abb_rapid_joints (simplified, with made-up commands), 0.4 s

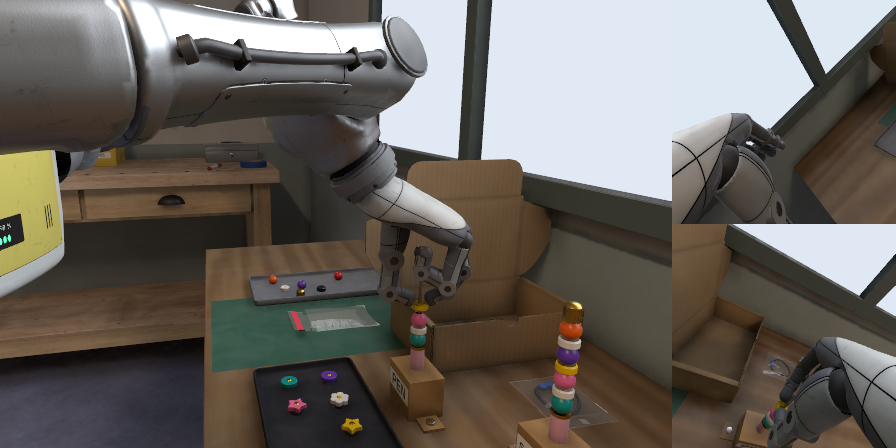R joints 80 67 -67 101 -109 66 -122, 658 -193 122, 0 12 -99, 100 0 0, 2, tips 18 38 122, 19 63 124, 7 48 68, -11 47 60. L joints 61 100 -26 115 94 -83 38, 548 460 338, 0 0 -100, -100 0 0, 104, tips 9 10 133, 25 -112 135, 6 -113 135, -11 -113 131. Torso joints 577. Camera 559 -678 323, 2 97 -23, 100 -2 0
T_ROB_R: MoveAbsJ [80.2,67.5,-67.1,100.8,-108.9,65.5,-121.6], v10, fine, tool0;
T_ROB_R: g_MoveTo 2.0;
T_ROB_R: Set_thumb [17.5,37.6,122.4];
T_ROB_R: Set_index [18.9,63.2,124.0];
T_ROB_R: Set_middle [7.0,48.3,67.9];
T_ROB_R: Set_ring [-11.2,47.1,60.2];
T_ROB_L: MoveAbsJ [60.9,99.6,-26.5,114.5,94.3,-83.3,37.6], v10, fine, tool0;
T_ROB_L: g_MoveTo 103.7;
T_ROB_L: Set_thumb [8.8,10.0,133.1];
T_ROB_L: Set_index [24.9,-112.4,134.9];
T_ROB_L: Set_middle [6.5,-112.6,135.3];
T_ROB_L: Set_ring [-11.3,-113.2,131.3];
Set_torso [577.3];

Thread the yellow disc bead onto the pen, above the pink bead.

T_ROB_R: MoveAbsJ [79.9,67.3,-67.2,100.8,-109.2,65.3,-121.4], v10, fine, tool0;
T_ROB_R: g_MoveTo 4.5;
T_ROB_R: Set_thumb [17.5,35.4,122.6];
T_ROB_R: Set_index [18.9,65.4,124.2];
T_ROB_R: Set_middle [7.0,48.3,67.8];
